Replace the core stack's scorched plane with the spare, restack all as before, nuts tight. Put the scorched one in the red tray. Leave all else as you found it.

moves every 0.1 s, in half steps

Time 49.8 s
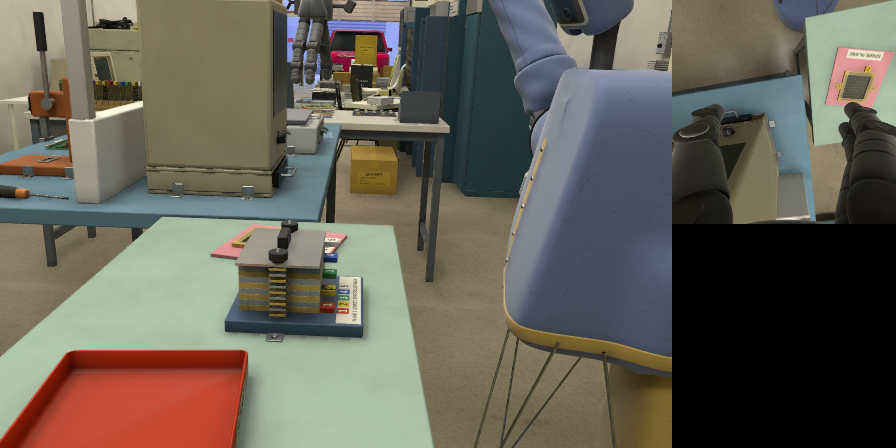C517 R492515588500600500474500403152t500408677i515590678m485590678e592425642

R501498496t500501500i500499500m500499500
R501498496500524500500t500509500i500491500m500491500
R501498498500562500500t500512500i500488500m500488500
R503498499500588500500t500511499i500489499m500489499e485516520
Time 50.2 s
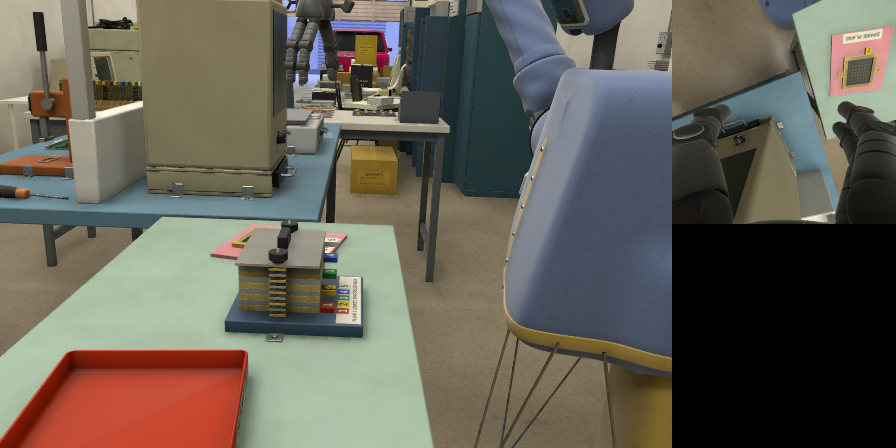C517 R492515588500600500448500415138t500419677i515579679m485579679e590426644

R503498499500594500500t500508499i500490499m500490499
R504496495502570501500t500506500i500489500m500489500
R501498496500534500500t500506500i500488500m500488500
Rt500506500i500488500m500488500
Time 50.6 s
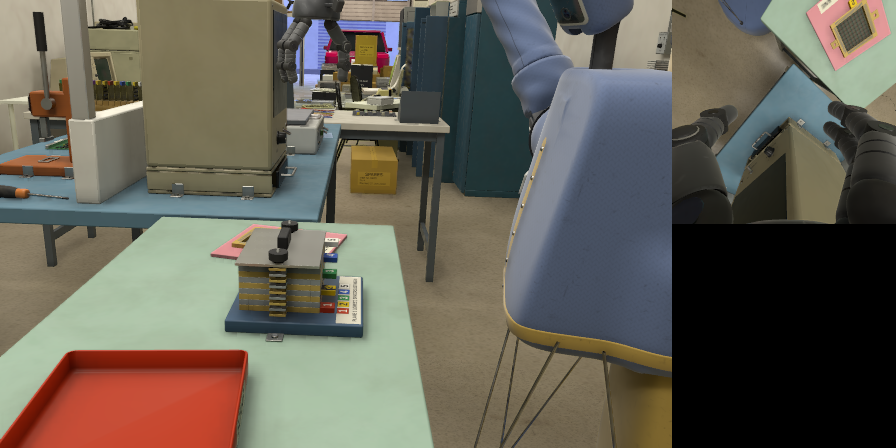C517 R492515588500600500418500443116t500427677i515566678m485566678e588428646

R501498496500500500500t500507500i500488500m500488500
Rt500508500i500488500m500488500
Rt500509500i500488500m500488500
Rt500509500i500488500m500488500 B500503502
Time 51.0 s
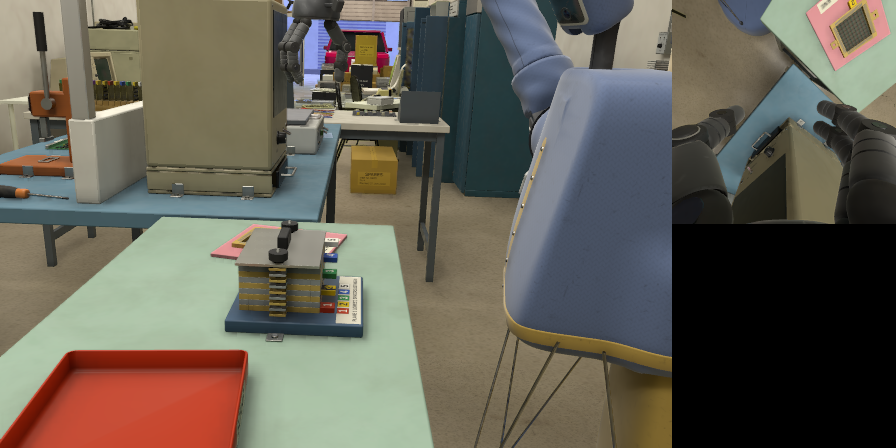C517 R492515588500600500418500442091t500437677i515551678m485551678e588428646

Rt500509500i500488500m500488500 B502512507
Rt500510500i500488500m500488500 B503525515
Rt500510500i500488500m500488500 B504538523
Rt500511500i500490500m500490500 B505548530
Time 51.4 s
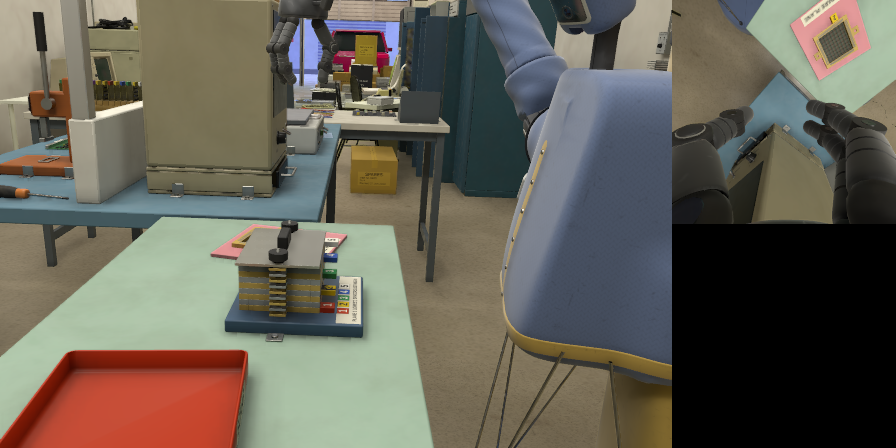C517 R486515574500600499421500439068t500448677i515538678m485538678e579428635

R502496494t500512500i500495500m500495500 B506557534
Rt500512500i500496500m500496500 B506563538
Rt500512500i500498500m500498500 B506565540
Rt500503499i500496499m500496499 B506564539
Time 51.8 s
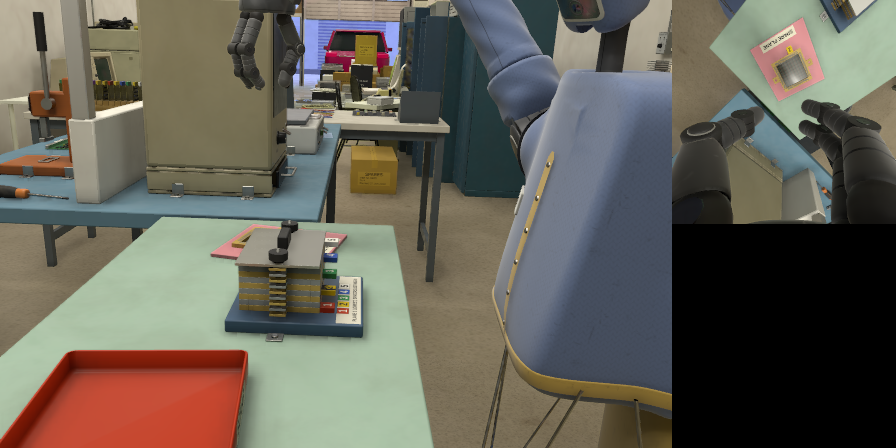C517 R470515529500600500429500430046t500464677i515532678m485532678e558428606

Rt500512497i500489498m500489498 B506561537
Rt500503500i500498500m500498500 B506554533
Rt500511498i500494499m500494499 B505544527
Rt500498501i500506501m500506501 B504533520
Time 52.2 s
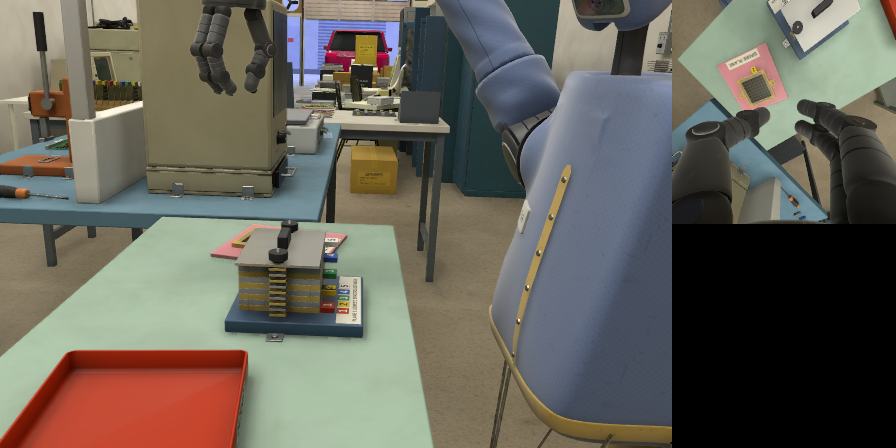C517 R462515494500600500435501424031t500472675i515526677m485526677e542428577

Rt500497501 B503520513
hold
hold
hold
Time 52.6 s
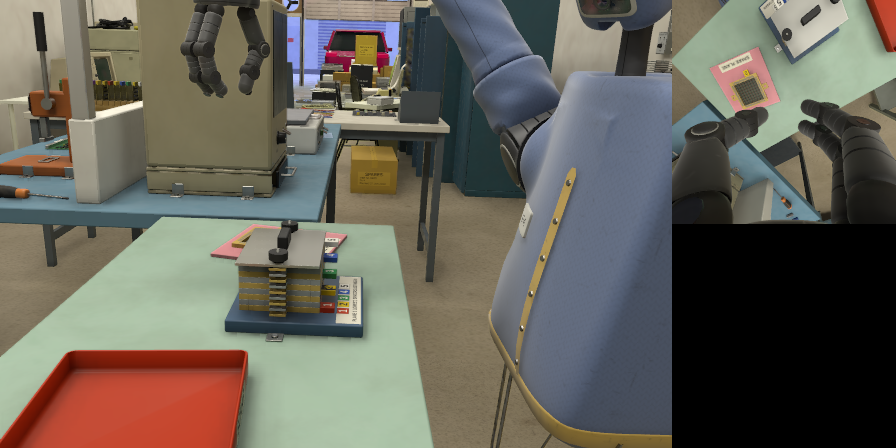C517 R461515490500600500436500423041t500467676i515531678m485531678e539428571

hold
hold
hold
hold
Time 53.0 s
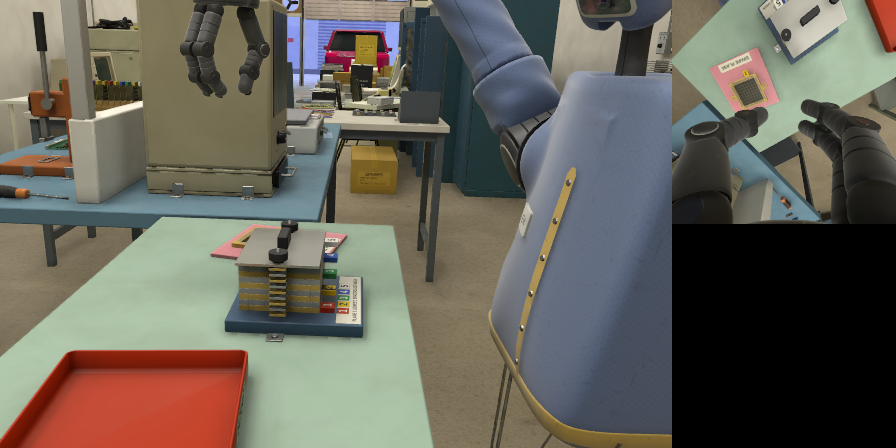C517 R461515489500600500436500423041t500467676i515531678m485531678e538428570

hold
E495501
E474505
E442510
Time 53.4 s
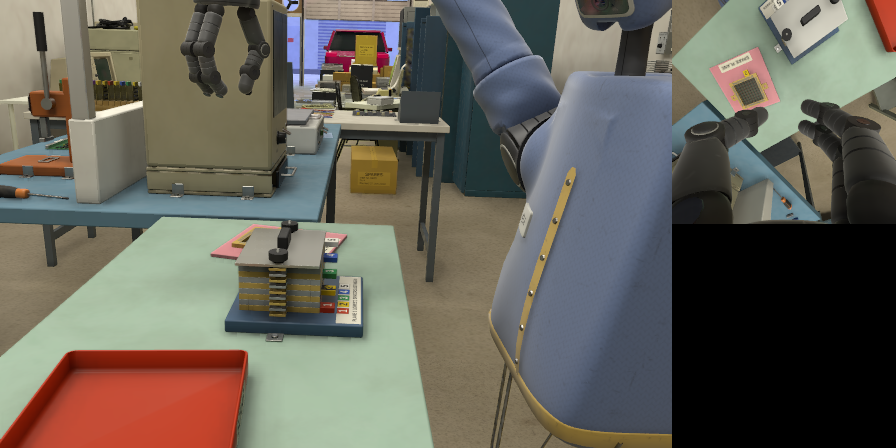C517 R461515489500600500436500423041t500467676i515531678m485531678e538428570

E409516
E387520
E385521
E402518
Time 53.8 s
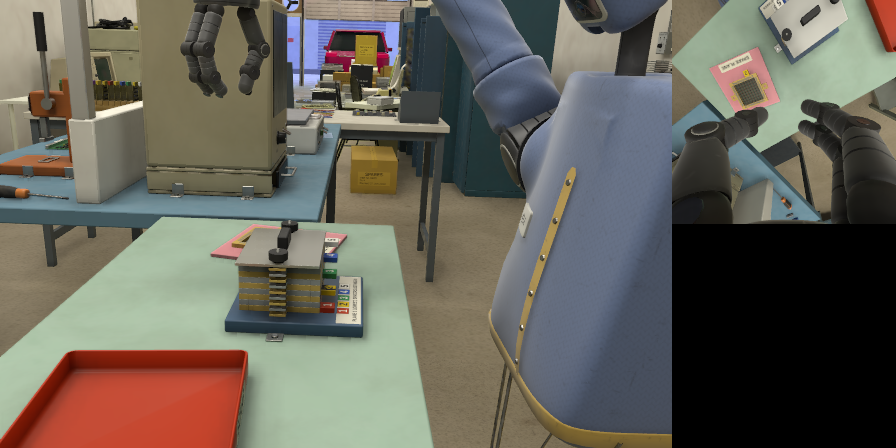C517 R461515489500600500436500423041t500467676i515531678m485531678e538428570

E436512
hold
hold
hold
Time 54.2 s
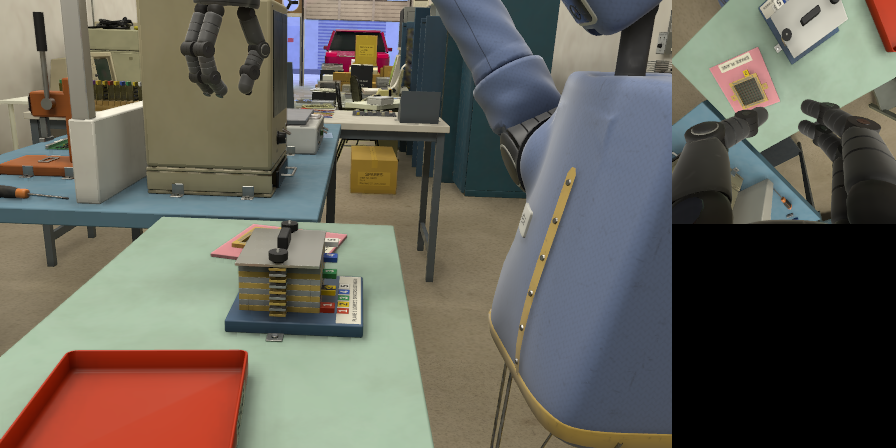C517 R461515489500600500436500423041t500467676i515531678m485531678e538428570

hold
hold
hold
R507504487500492500500e505494494
R512512475500482500500e505492490
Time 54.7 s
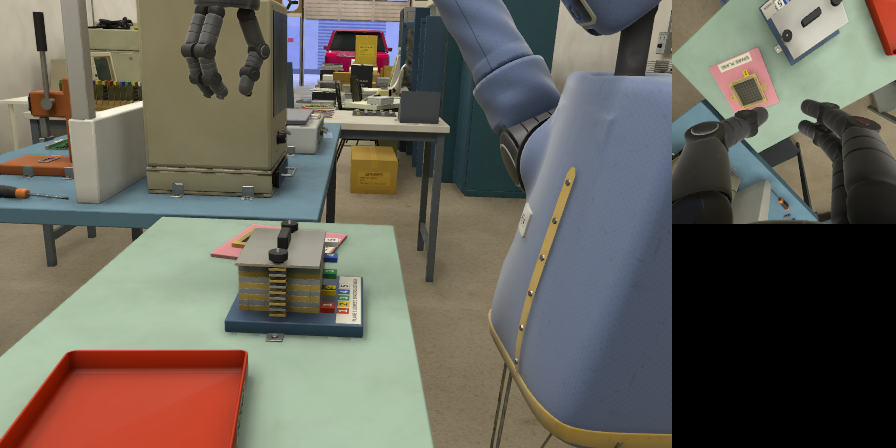C517 R461516488500600500439500420042t500467676i515531678m485531678e539428570

R520522456500468500500e493498489
R527532443500458500500e483504489
R534544429500446500500e477506484
R537548419498436500500e472504478
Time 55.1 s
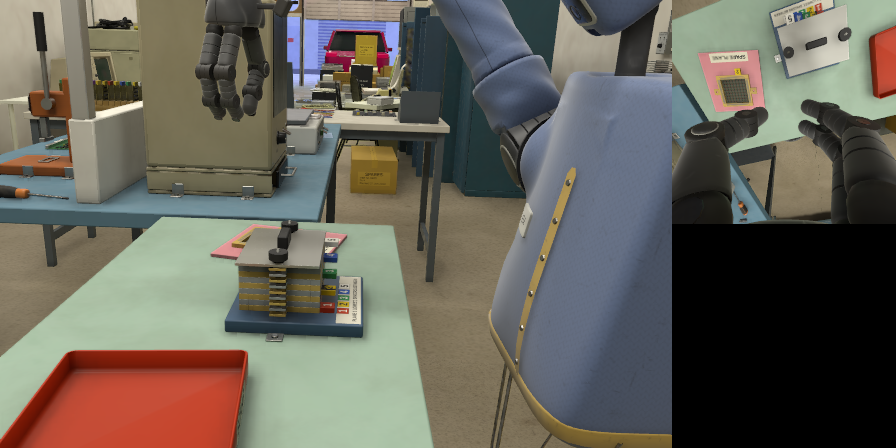C517 R467524476500600500469501405042t500467676i515531678m485531678e537427565

R539552414498432500500e468504473
R541552414498432500500e467506467
R541552414498432500500e467506461
R541552412498432500500
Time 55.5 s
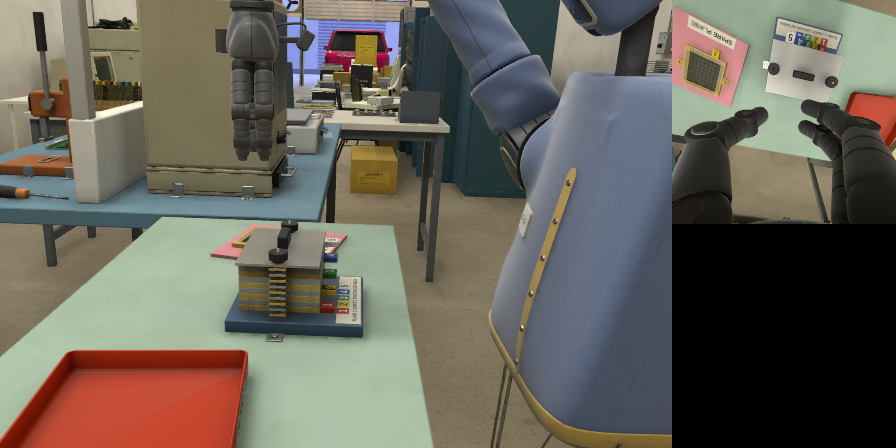C517 R475535458500600501518501402042t500467676i515531678m485531678e531427557

R541552414498434500500
R539550416498436500500
R534544427498442500500e472502450
R529536439498452500500e480500456
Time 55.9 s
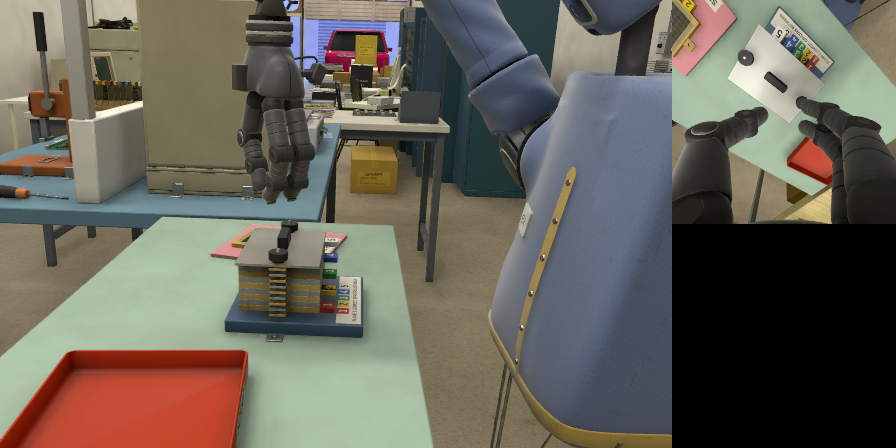C517 R482545442500600500558500419042t500467676i515531678m485531678e524427545

R521522458498468500500
R514514475498482500500
R507504487498490500500
R503502494
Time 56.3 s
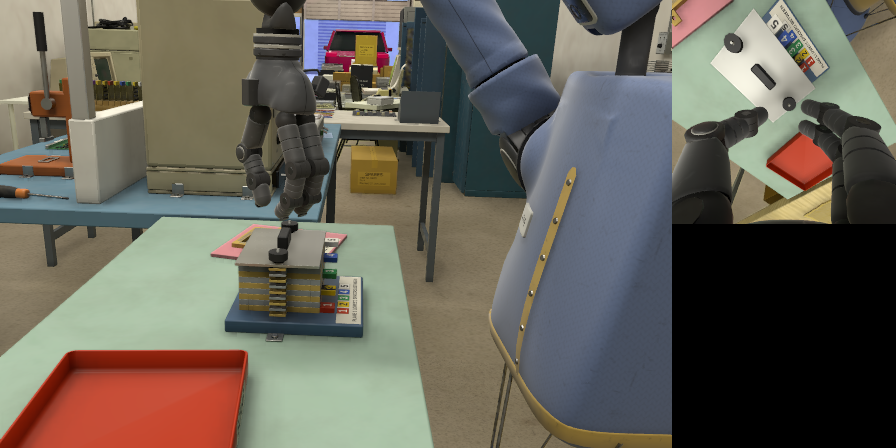C517 R485548438500600500568500427042t500467676i515531678m485531678e522427540

hold
hold
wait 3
R504496496
R503496494
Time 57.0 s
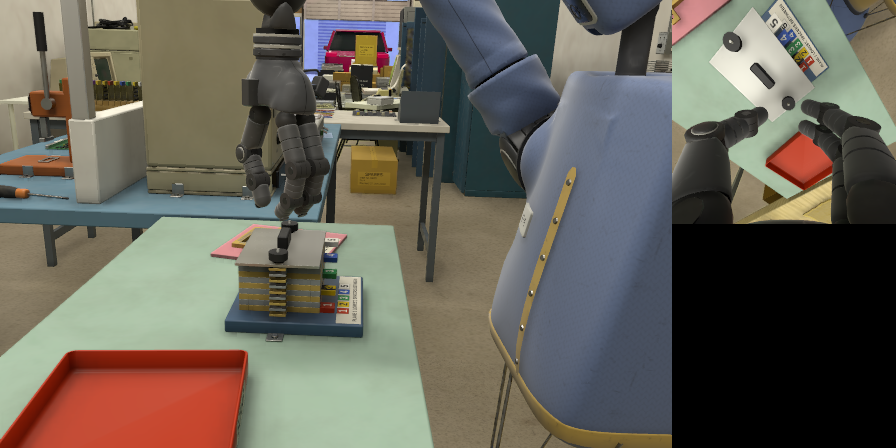C517 R485548437500600499568499427042t500467676i515531678m485531678e522427540

R504496496
hold
hold
R503510492502500500500t500505500i500495500m500495500
R503524486
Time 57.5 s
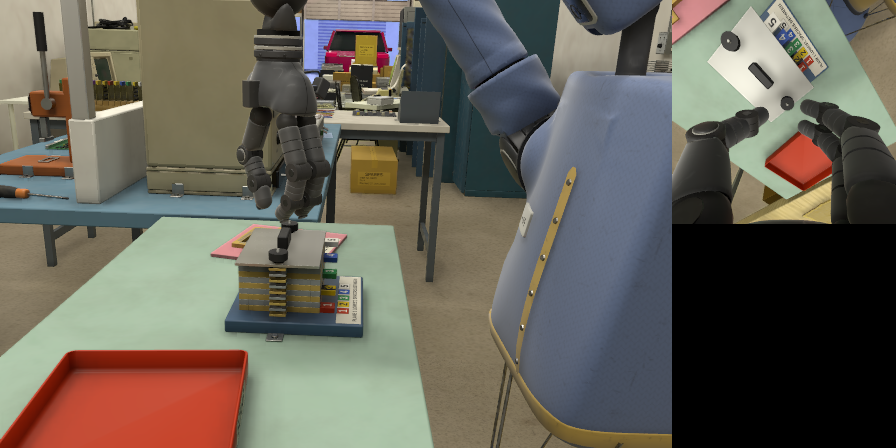C517 R485550436500600500568500427037t500470676i515529678m485529678e521427539

R503536486t500505500
R501540494
R502544500t500511497i500492498m500492498e475518494
R502544500t500503499i500498499m500498499e477516494
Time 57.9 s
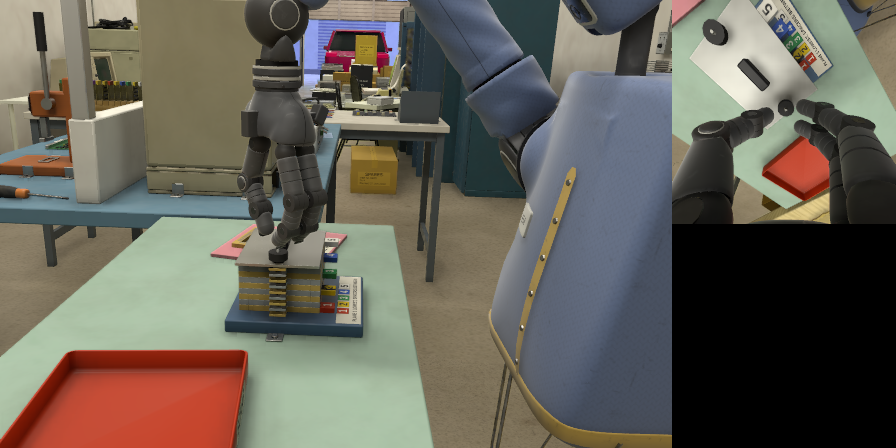C517 R485559436500600500568500427023t500478675i515523677m485523677e516430537

R504536498t500510497i500492498m500492498
R504526498t500495501i500502501m500502501
R502518498t500495502
R502512498
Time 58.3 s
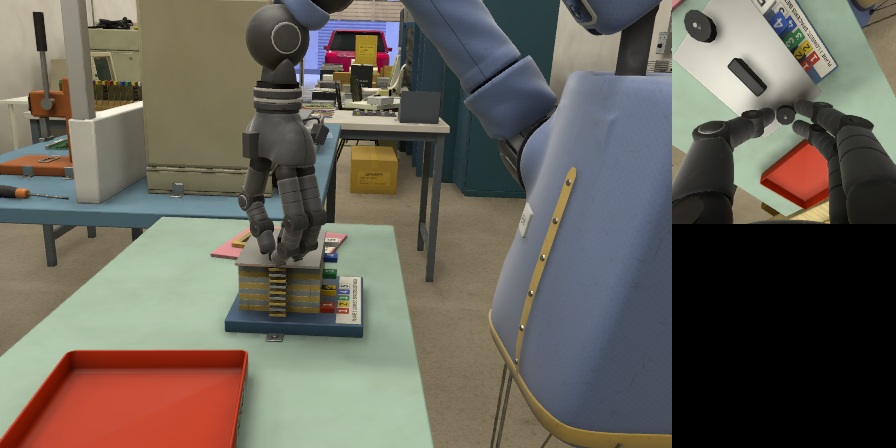C517 R485564435500600500568500427026t500475676i515523677m485523677e513433536

R502506498t500497501
hold
Ri500501501
hold
Ri500502501
Rt500498501
Rt500501501i500500501m500498501
R502500500t500507498i500495499m500495499
R502498500t500516494i500487496m500487496
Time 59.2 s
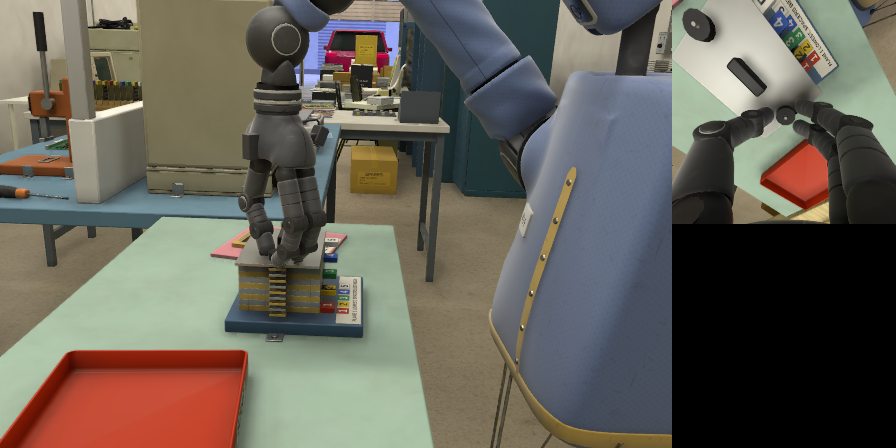C517 R485564435500600500568500427024t500476676i515523678m485523678e512433536

Rt500526488i500479492m500480492
Rt500526488i500480492m500480492
Rm500480492
R504496498500496500500i500481493
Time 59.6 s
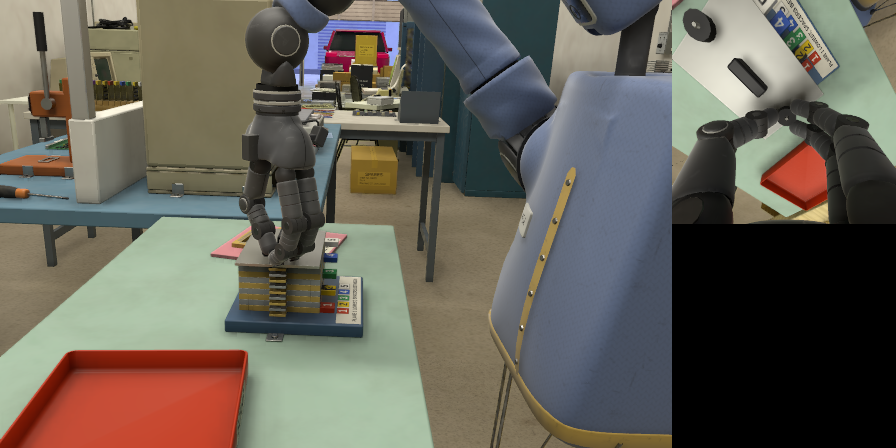C517 R485565436500600500568500427014t500482674i515517676m485518676e512433536

R504496496500478500500m500480492
R502496496500456500500e509492493
R502496496500430500500
R502496496500408500500e521482486
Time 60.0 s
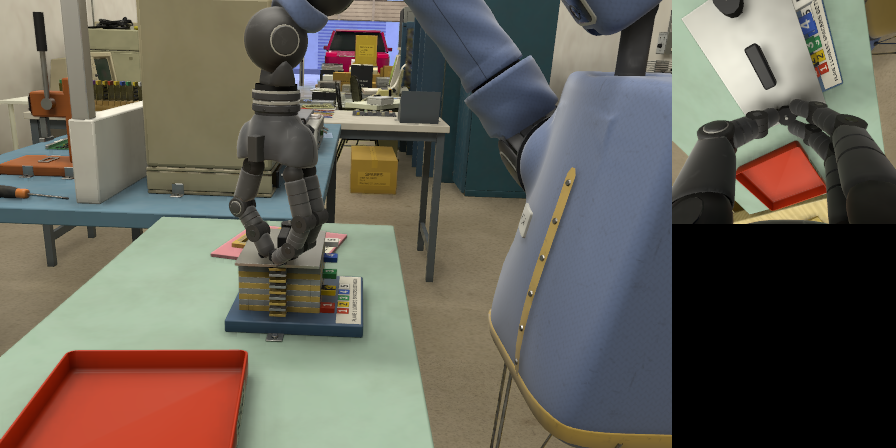C517 R485564435500600500586500449011t500482674i515516676m485516676e514432535

R504496496502398500500
R504496496500396500500t500524488m500484493
R504496496500396500500e521482486
R504496498500396500500
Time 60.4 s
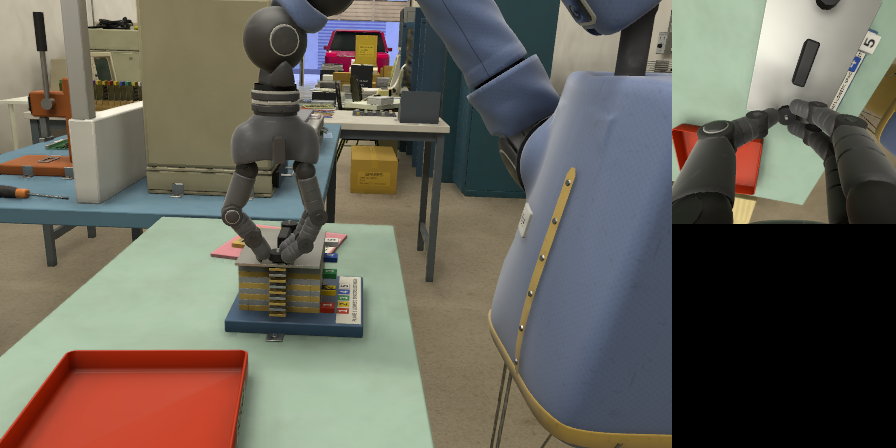C517 R485564435500600500596499529011t500482674i515516677m485516676e518428531

R506496497500396500500e527480482
R504496498500396500500
R506496497500396500500e525482484
R506496497500396500500
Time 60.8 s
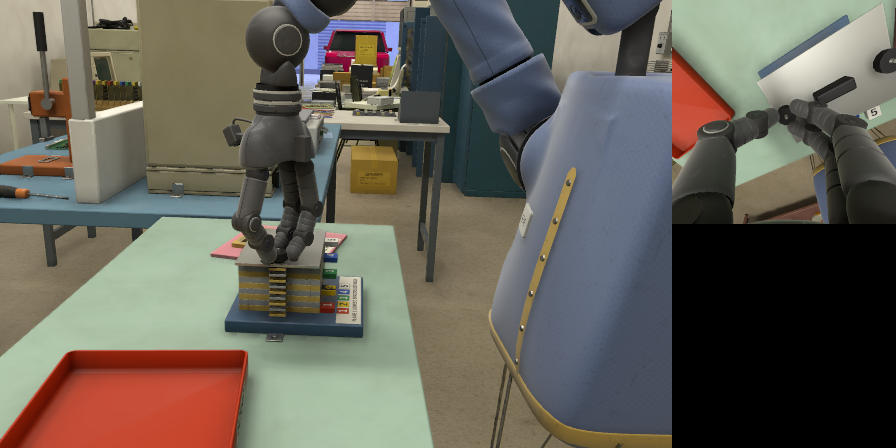C517 R485564434500600500551500586011t500482674i515516677m485516676e524423527

R504496498500396500500e525484482
R504496500500396500500
R504496500500396500500e527484484
R504496500500398498500
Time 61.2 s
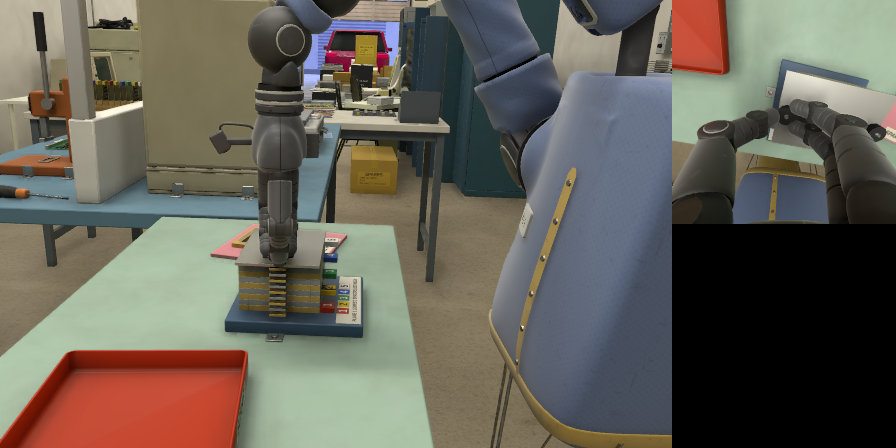C517 R486564434500600500479500598011t500483674i515517677m485516676e530420523

R504494500500398498500e526484480
R504496500500396500500i500481492
R504496500500396500500
R502494500500398500500e526486480
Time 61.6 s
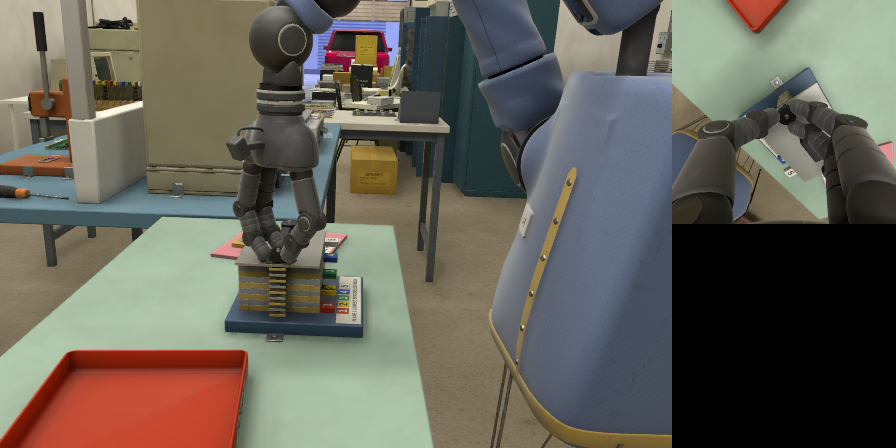C517 R486564435501600500419500558011t500483674i515517677m485516676e535416519

R502494500500402500500
R502494500500418500500e497502506
R502496500500440500500t500517493i500486494m500488495e466518529
R500496498500468500500t500504498i500495498m500496498e463522531
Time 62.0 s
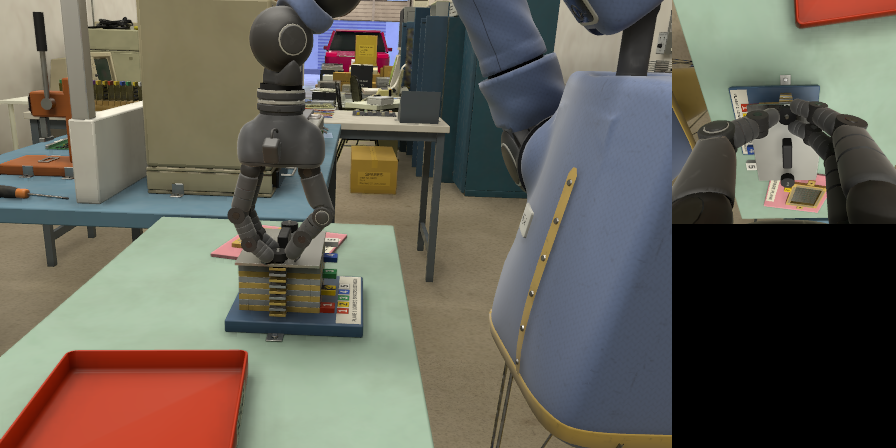C517 R486564435501600500400501509012t500483674i515517677m485517677e535416520

R502494498t500499500i500501500m500501500e474516520
Rt500498500i500502500m500502500e485508509
Rt500498500i500502500m500502500
hold
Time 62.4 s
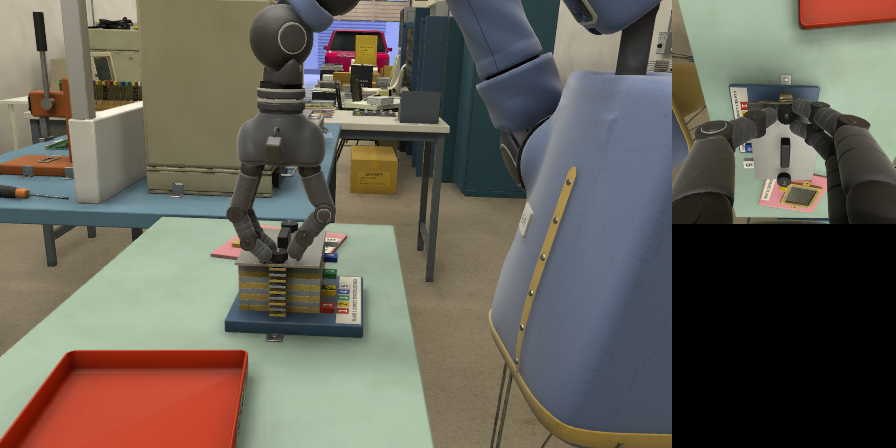C517 R486564435501600500400501507018t500480675i515520677m485519677e532418523

hold
Rt500501499m500500499
hold
R500492498e491508509
R500486498500506500500i500500499e482514522
R500488498500526500500e459528536
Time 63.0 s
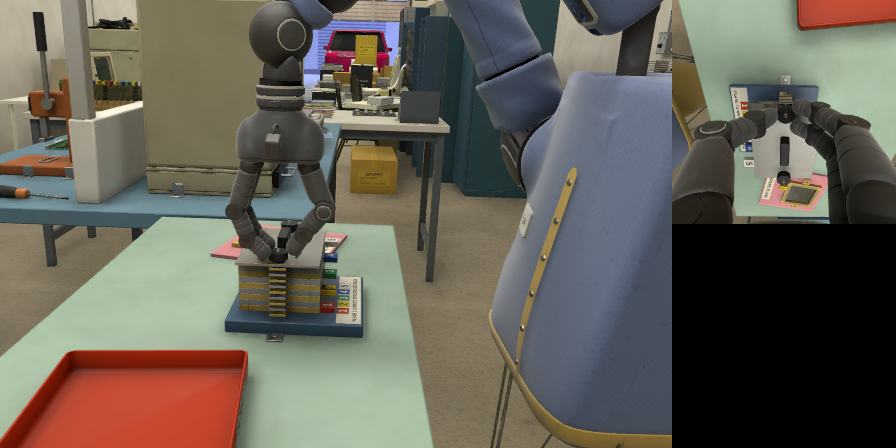C517 R486563435500600500400500509017t500480674i515520677m485519676e531419525

R502492498500550500500t500497501i500503500m500503501e453532534
R502496498500574500500t500496502i500504501
R502496498502590500500t500495502m500504501
R502496496502598500500t500497502i500502501m500503501e473518512
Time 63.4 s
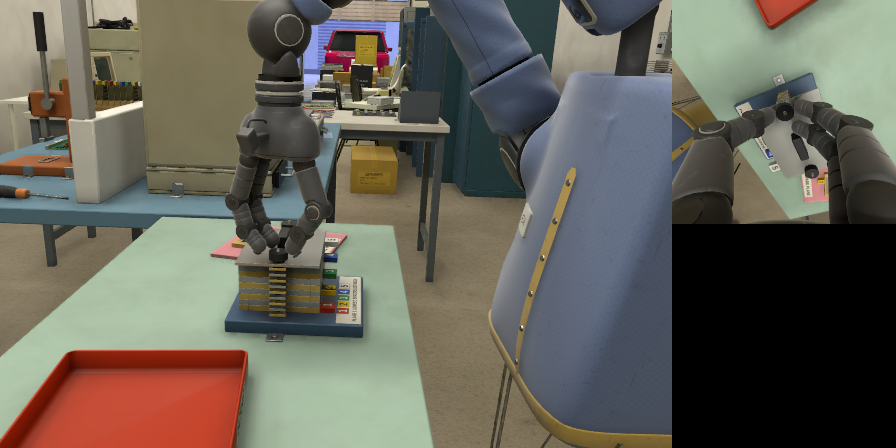C517 R486562435501600500416501555023t500477675i515523677m485522677e523425531

R502498496500600500500t500498501
R502498496500600502500e475520514
R500498500500600502500
R500498498500600500500e477518510
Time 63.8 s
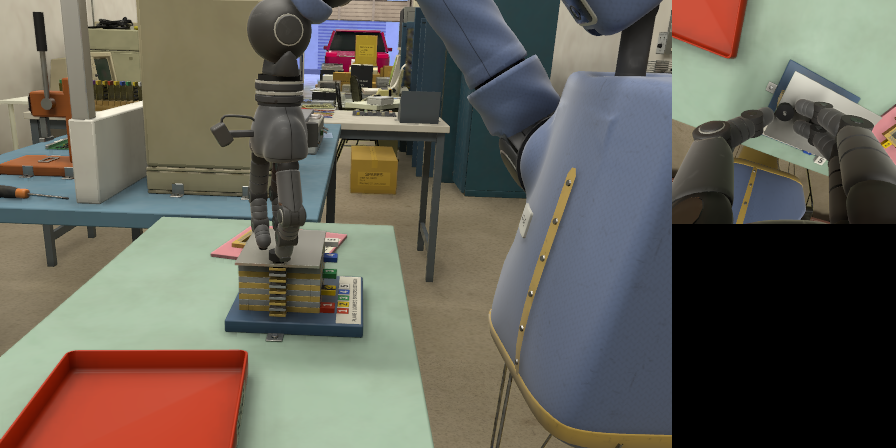C517 R486561435500600500473500596026t500475676i515524678m485524678e518428534

R502498498500600500500
R502498498502600500500
R502498498500600500500e477522510
R500500498500600500500
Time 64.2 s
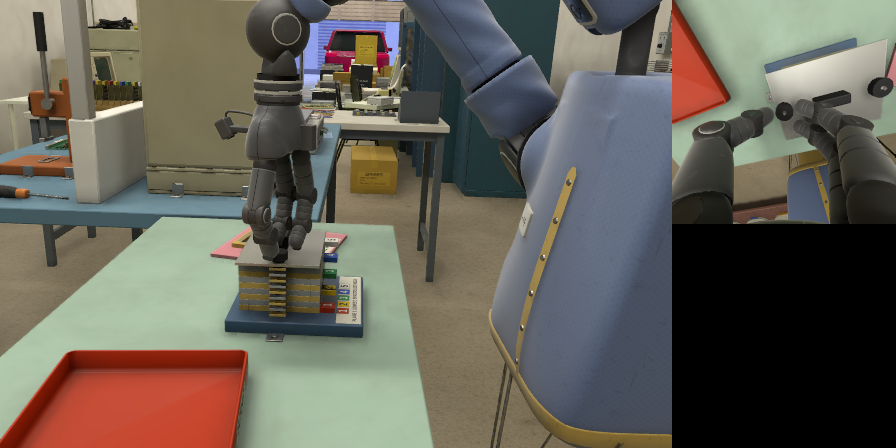C517 R485562435501600500544500590026t500475676i515524678m485524678e513432536

R502498498500600502500
R502498498500600500500e477522510
R502498500500600500500
R500498500502600500500e481520508
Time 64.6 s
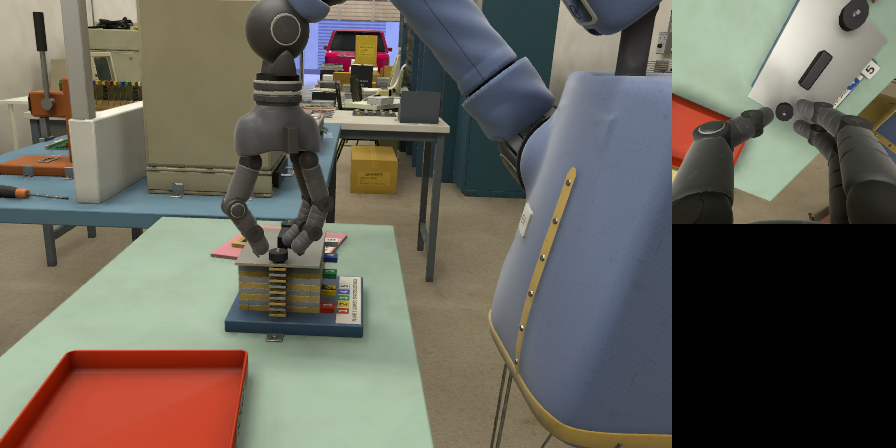C517 R485561435500600500592500538026t500475676i515524678m485524678e509437538

R502498500502600500500
R502498498500600500500e481520508
R502498498500600502500
R504500500500600502500
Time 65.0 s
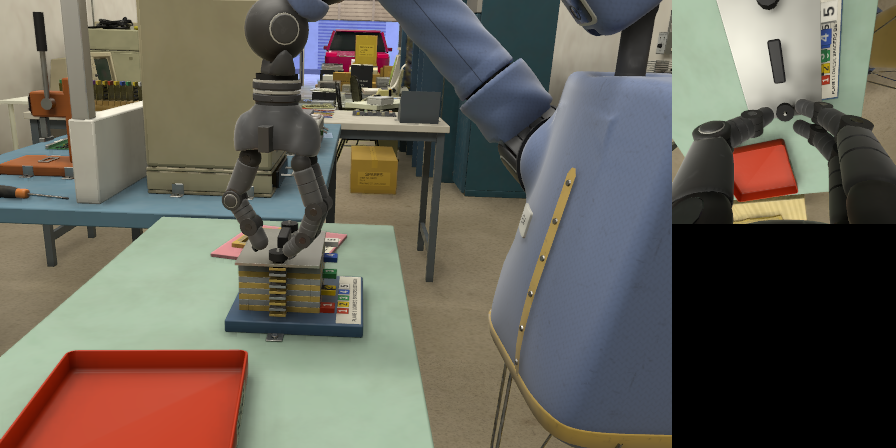C517 R485561435500600500595500467026t500475676i515524678m485524678e505440540

R504500500500600500500e481522508
R502498500500598500500
R502498498500596500500e484516505
R504498498500594500500e496504500
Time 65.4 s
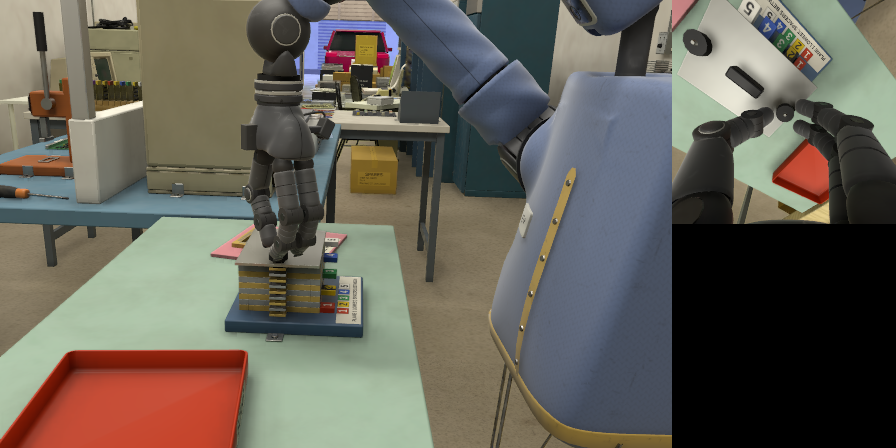C517 R485562435500600500550500414026t500475676i515524678m485524678e501444541

R504498498500594500500
R504498498500598500500e490512505
R502498500500600500500
R502498500500600500500
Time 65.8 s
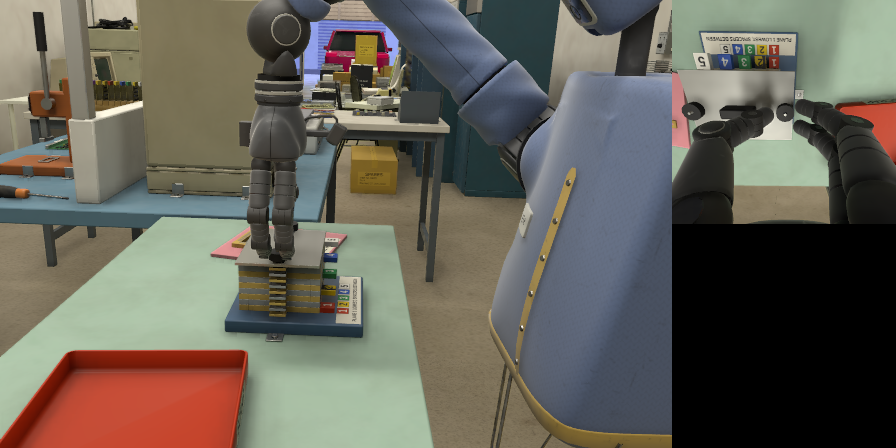C517 R486561435500600500483500402026t500475676i515524678m485524678e500446542

R504500498500594500500e482520504
R504498496500578500500
R504498498502556500500
R504498498502528500500
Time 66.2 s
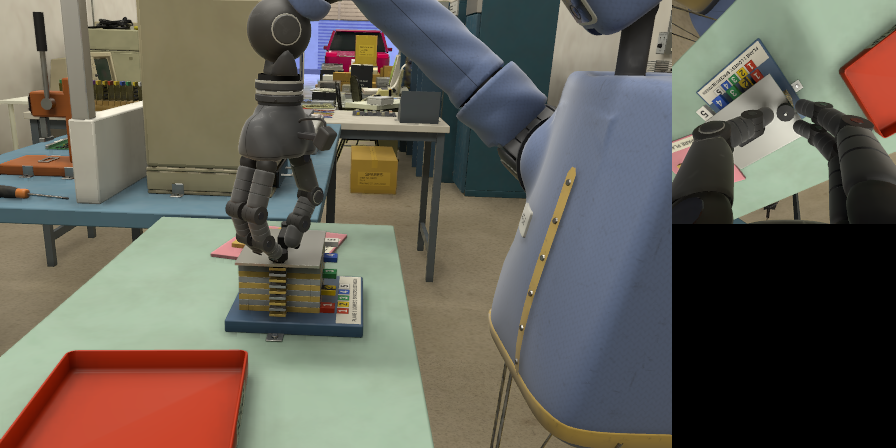C517 R486561435501600500432501426026t500475676i515524678m485524678e497449542

hold
R502498498
hold
R502502500t500501500
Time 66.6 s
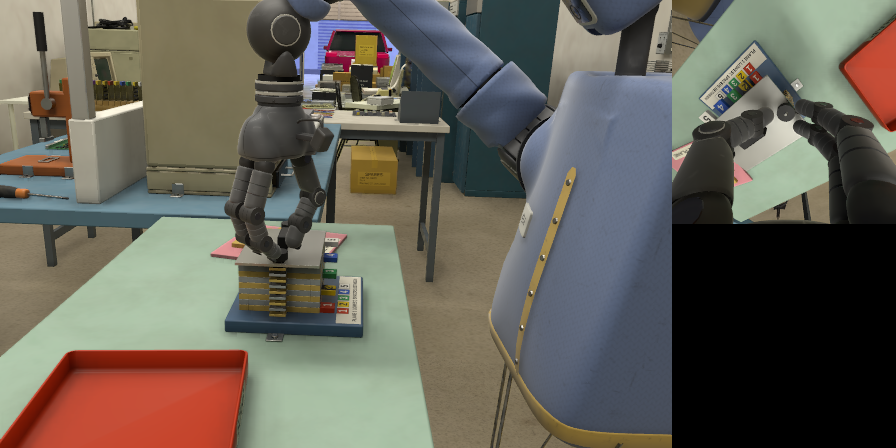C517 R486562435501600501430501429026t500475676i515524678m485524678e497449542

R502510500498500502500t500506498i500496499m500496499
R504514498t500505500i500496500m500496500
R504508498
Rt500498501i500501501m500501501
